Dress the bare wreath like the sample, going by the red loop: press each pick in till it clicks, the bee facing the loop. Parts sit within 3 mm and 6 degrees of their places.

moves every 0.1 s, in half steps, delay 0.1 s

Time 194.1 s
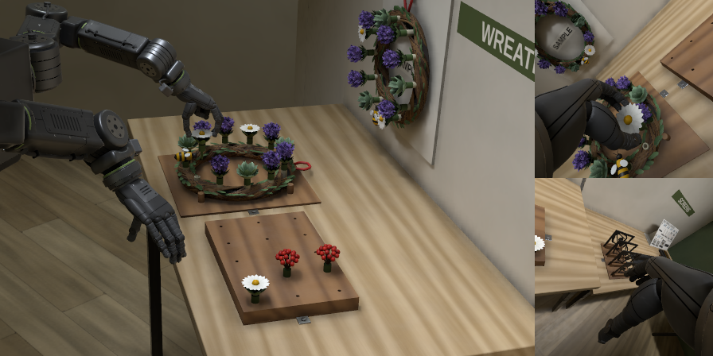C526 R462687568499600500587501450081t513490603i518589604m503590605r489590602l476588586e397616525 L470702721500600499403500475045t513489604i520432605m505431605r491465547l481465542e378649745

L486574538e490514497
L493560518e502518499
L495536506
hold
L496506498
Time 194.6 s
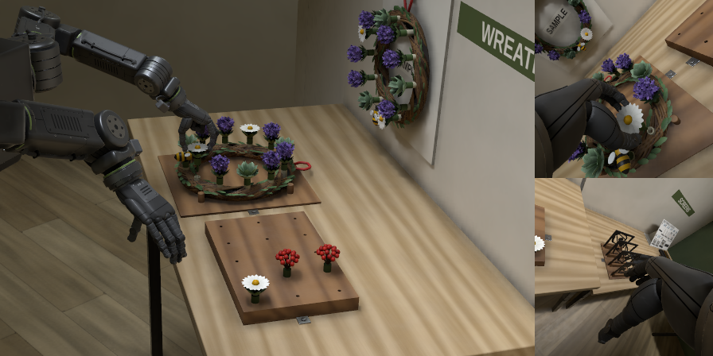C526 R463687568499600500587501450081t513490603i518589604m503590605r489590602l476588586e397616525 L468715730500600499403500475045t513489604i520432605m505431605r491465547l481465542e375651744

hold
hold
hold
L497504500
L496512498
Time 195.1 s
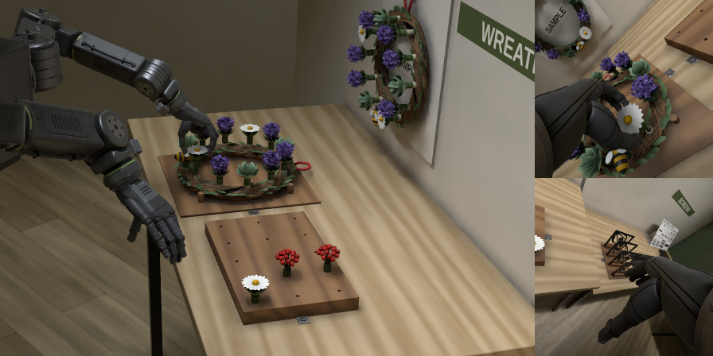C526 R463688568499600500587501450081t513490603i518589604m503590605r489590602l476588586e397616525 L468716730500600499403500475045t513489604i520432605m505431605r491465547l481465542e375652744

L496520498
L499524498
L499526498
L499524498
L497520500
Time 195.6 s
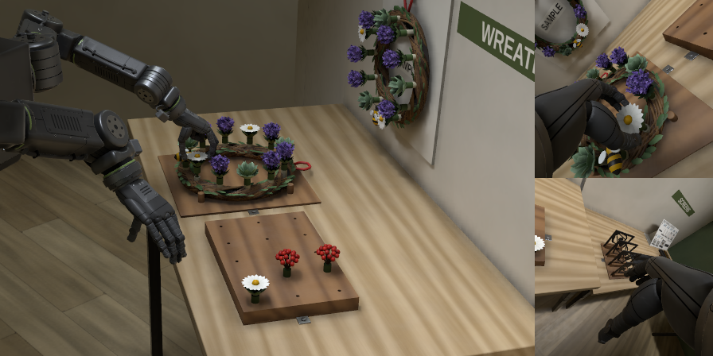C526 R463687568499600500587501450081t513490603i518589604m503590605r489590602l476588586e397616525 L468721730500600499403500475045t513489604i520432605m505431605r491465547l481465542e376653744

L497516500
hold
hold
hold
hold
L497500500t501490499i499505499m500505499
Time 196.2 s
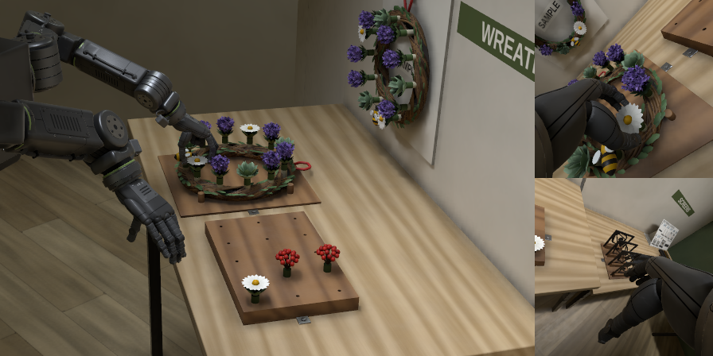C526 R462687568499600500587500450081t513490603i518589604m503590605r489590602l476588586e397616525 L468723730500600500403500475045t513489604i520432605m505431605r491465547l481465542e376654744

L497498500t501500500i500500501m500501500
Lt500501500i500499500m500499500
L497496500t500501500i500498500m500498500
L497488500t500501500i500498500m500498500
L497480500t500502500i500497500m500497500
L494474499t500507500i500494500m500494500r500500502l500501503
